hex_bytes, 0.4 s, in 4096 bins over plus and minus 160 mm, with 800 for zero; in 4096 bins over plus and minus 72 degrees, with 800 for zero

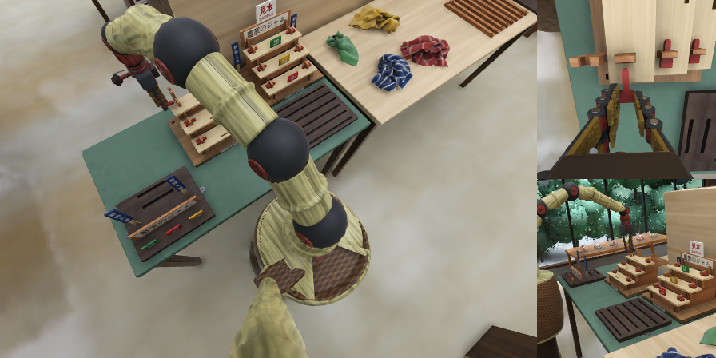R -420 725 600, 0 100 0, 57 0 -82, 21. Base. Camera 911, 0 93 36, 100 -1 0

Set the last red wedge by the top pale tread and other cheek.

80880585C800800800EF2800800800
